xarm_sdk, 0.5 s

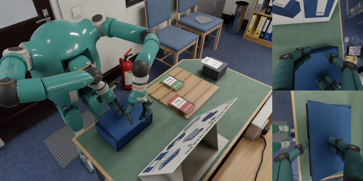R 418 -7 108, 14 25 -96, 99 -1 15, 57, tips 0 -36 145, 12 35 147, -12 41 147. L 561 -2 144, 18 -30 -94, -22 -94 26, 37, tips 0 28 145, 12 -26 147, -12 -26 146. Base. Camera 971 -379 847, -53 49 -69, 70 71 -4
right.set_servo_cartesian([417.9, -7.4, 108.3, 171.3, -14.5, 91.8])
right.set_gripper_position(384)
right.move_thumb(0.0, -36.1, 145.0)
right.move_index(11.5, 35.2, 146.6)
right.move_middle(-11.5, 40.6, 146.7)
left.set_servo_cartesian([560.5, -2.3, 143.9, 164.3, -13.4, -9.2])
left.set_gripper_position(247)
left.move_thumb(0.0, 27.6, 145.1)
left.move_index(11.5, -26.1, 146.8)
left.move_middle(-11.5, -26.1, 146.3)
base.move(0.0, 0.0, 0.0)

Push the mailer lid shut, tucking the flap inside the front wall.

right.set_servo_cartesian([412.2, -6.9, 83.8, 171.9, -14.5, 91.7])
right.set_gripper_position(359)
right.move_thumb(0.0, -36.8, 145.1)
right.move_index(11.5, 36.2, 146.7)
right.move_middle(-11.5, 30.7, 146.3)
left.set_servo_cartesian([535.9, 107.5, 157.8, 181.4, -11.4, -24.3])
left.set_gripper_position(252)
left.move_thumb(0.0, 27.9, 145.4)
left.move_index(11.5, -26.6, 146.9)
left.move_middle(-11.5, -26.6, 146.4)
base.move(-0.1, 0.2, 0.0)
